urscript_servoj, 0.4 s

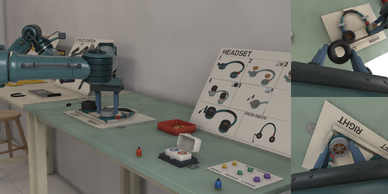R joints 87 32 -83 80 -94 94 -163, 541 -172 43, 1 0 -100, -50 86 -1, 51. L joints 58 19 -32 102 -126 99 6, 540 63 144, 42 -44 -79, -72 -70 0, 58. Torso joints 265. Camera -391 -1225 349, 72 67 -18, 68 -73 1
servoj([1.5180, 0.5629, -1.4535, 1.3950, -1.6377, 1.6491, -2.8439]) # right
rq_move(137) # right
servoj([1.0210, 0.3234, -0.5621, 1.7815, -2.1944, 1.7296, 0.1011]) # left
rq_move(121) # left
set_torso([0.265])

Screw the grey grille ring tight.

servoj([1.5047, 0.5633, -1.4332, 1.3985, -1.6520, 1.6580, -2.0151]) # right
rq_move(149) # right
rq_move(141) # left
